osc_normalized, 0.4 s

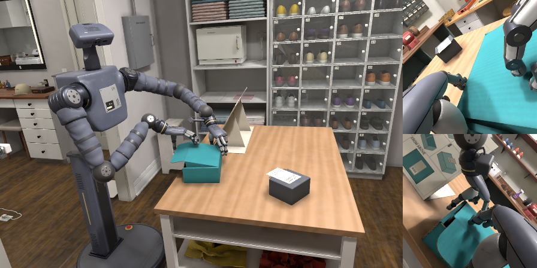R 444 88 941, 32 8 -95, 83 47 31, 96, tips 15 -13 123, 21 94 127, 4 106 125, -13 107 122, -28 104 102. L 586 156 896, 12 -15 -98, -75 64 -19, 96, tips 15 12 123, 23 -106 124, 6 -106 125, -10 -40 66, -22 -39 60. Base. Camera 1027 -1155 1523, -35 87 -36, 94 34 -7

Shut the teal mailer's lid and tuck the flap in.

[0.105, 0.026, 0.039, 0.030, -0.126, -0.003, -1.00, 0.001, 0.009, 0.007, 0.000, 0.060, -0.013, 0.000, 0.000, 0.000, 0.000, 0.000, 0.000, 0.000, 0.000, 0.000, 0.000, 0.000, 0.000, 0.000, 0.000, 0.000, -1.00, 0.000, 0.000, 0.000, 0.007, -0.001, -0.001, 0.000, 0.000, 0.000, 0.000, 0.000, 0.000, 0.000, 0.000, 0.000, 0.000, 0.000, 0.000]
